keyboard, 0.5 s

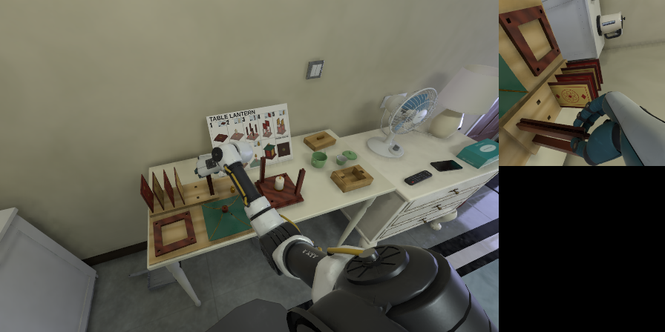R -168 583 580, -20 78 60, -94 0 -33, 13, tips 15 33 124, 24 61 125, 6 61 125, -10 40 63, -20 37 58. Base. Head -34 43. Camera 752, 0 69 73, 100 0 0

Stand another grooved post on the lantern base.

> d2 r45 w4 x13
